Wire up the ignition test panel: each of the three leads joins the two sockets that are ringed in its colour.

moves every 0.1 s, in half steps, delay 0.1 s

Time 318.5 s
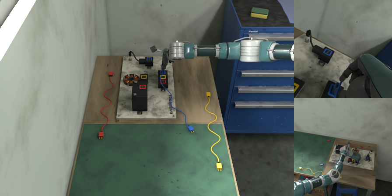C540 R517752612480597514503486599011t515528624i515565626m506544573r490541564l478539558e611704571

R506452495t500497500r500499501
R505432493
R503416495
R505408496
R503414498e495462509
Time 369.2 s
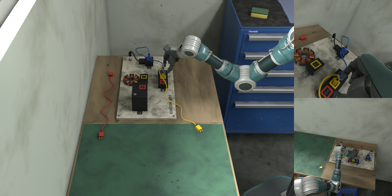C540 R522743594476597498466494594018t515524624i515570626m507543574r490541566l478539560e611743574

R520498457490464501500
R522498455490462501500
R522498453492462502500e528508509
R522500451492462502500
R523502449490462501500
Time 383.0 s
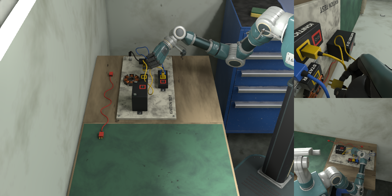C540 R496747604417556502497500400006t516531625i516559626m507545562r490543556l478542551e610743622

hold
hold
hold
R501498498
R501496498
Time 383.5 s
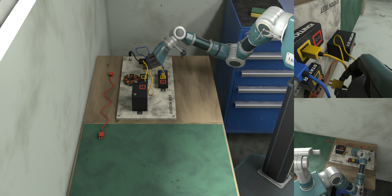C540 R496747604417556502497500400006t516531625i516559626m507545562r490543556l478542551e610743622

hold
hold
R503498499
hold
hold
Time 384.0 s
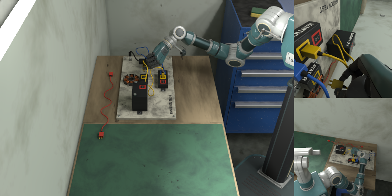C540 R496747604417556502497500400006t516531625i516559626m507545562r490543556l478542551e610743622

hold
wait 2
R503508499t501516496i503484495
R503520499497500501500t501517495
R503532499496498501500
R500534500494498500500i502483494
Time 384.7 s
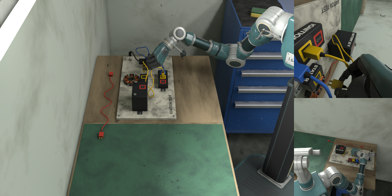C540 R496748604417556502497500400006t515531625i516560626m507545562r490543556l478542551e611744621

R500526500
R503516499
R503506499
hold
hold
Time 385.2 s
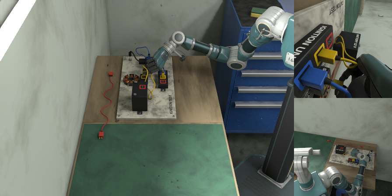C540 R496755604417556500498496400006t515531625i515560626m507545562r490543556l478542551e611745619

hold
R502500501501500498500
R501502503499500497500
R503504503496500499500
R503506503496500501500
R502508501496500501500
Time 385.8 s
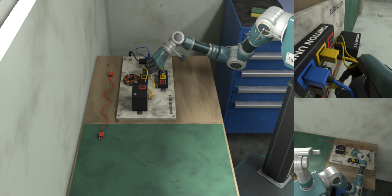C540 R496755605418557499498495400006t515531625i515560626m507545562r490543556l478542551e611745620

R501510503493500502500
R501514503491502501500t502518494i503481493
R501518504490502499500t503521493i504478492
R499520504492500498500t504524492i505475490
R499522504492500498500t505526490i505472488
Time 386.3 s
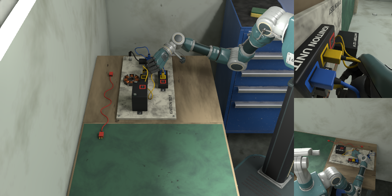C540 R496756605417555495498487401005t512533624i515561626m507545562r490543556l478542551e611746618

Rt506529488i506468485
Rt507531487i507466483
hold
hold
R502516501505500497500i507465483
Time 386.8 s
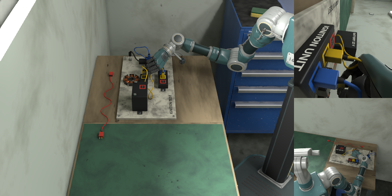C540 R496757605416554494498485401004t510534624i515561626m507545562r490543556l478542551e611746617

R503514499507500498500
R503508497509502497500
R503504497511502497500
R503502497511502499500
R503502497508502500500
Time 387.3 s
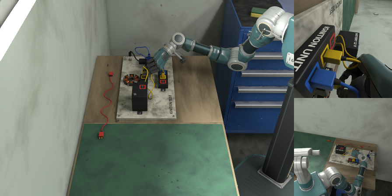C540 R496757605417555497497491401004t511534624i515561626m507545562r490543556l478542551e612746618

hold
R503502499503500499500
hold
hold
hold
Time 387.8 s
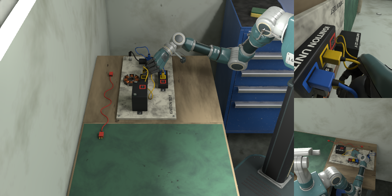C540 R496756605417555499496493400004t512534624i515561626m507545562r490543556l478542551e612746618

R502500501
R502496501499500497500
R503494499497502497500
R501494496494502498500t506525490i505472488
R501494496494502498500t504517495i503480493r500500499l500501499e492504491
Rt504516495i503481493
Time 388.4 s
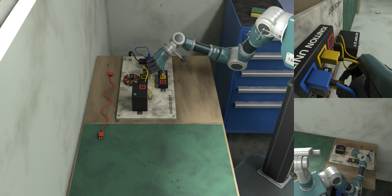C540 R496756605418557499495491400004t512533624i516560626m507545562r490543556l478542551e612746618

R503498499498500499500
hold
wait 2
R501500498
R501502496501502503500
R501504496499502502500
